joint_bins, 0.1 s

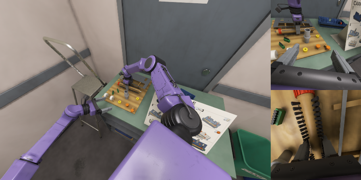R joints 103 42 24 58 120 61 -38, 565 -482 34, 0 0 -100, 26 -97 0, 39. L joints 67 10 93 68 123 51 -93, 487 -189 157, -21 -90 -38, -98 22 0, 94. Torso joints 834. Base. Head -49 49. Camera 102 -59 708, 43 -49 -75, -75 -66 0

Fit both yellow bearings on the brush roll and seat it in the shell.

128 128 128 128 128 128 128 0 128 128 128 128 128 128 128 255 128 128 128 128 128 128
